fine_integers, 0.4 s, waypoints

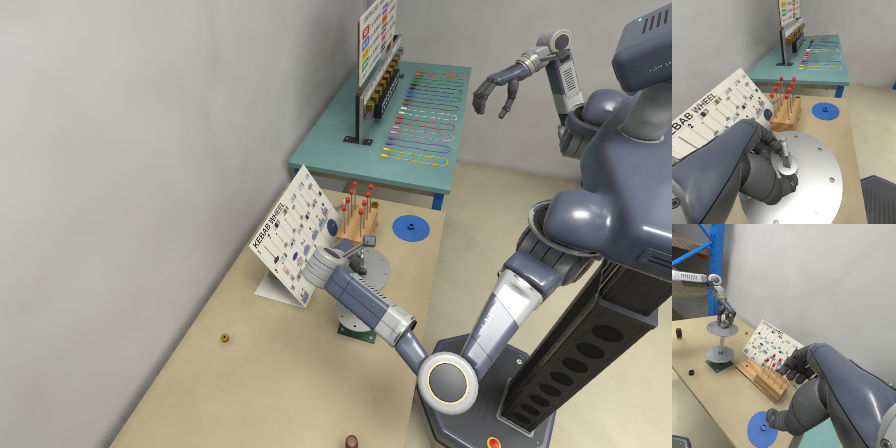R 332 -290 1233, 0 42 -91, 79 55 26, 50, tips 15 14 124, 21 80 125, 4 79 126, -12 80 122, -28 82 109. L 455 249 1012, -33 -37 -87, -73 68 0, 13, tips 16 -28 124, 16 -67 125, 7 -45 63, -10 -43 56, -22 -42 50. Base. Camera 165 760 1753, 41 -58 -71, -84 -55 -4
33243,-29029,123272,-12832,-26003,-5720,5027,1488,1419,12447,2104,7951,12516,399,7941,12558,-1246,7992,12174,-2756,8168,10927,45535,24943,101234,10629,-24315,2874,1278,1555,-2793,12410,1557,-6665,12538,678,-4478,6295,-986,-4296,5598,-2191,-4203,5049,0,0,0

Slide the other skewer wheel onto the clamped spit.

33273,-29054,123258,-12827,-25998,-5731,4984,1512,1396,12439,2102,7944,12572,398,7937,12534,-1248,8038,12172,-2756,8173,10925,45550,25017,98970,10652,-24331,2868,0,1836,-4707,11802,1822,-4747,11886,679,-4480,6287,-1003,-4277,5590,-2139,-4162,5074,-12,-22,-1
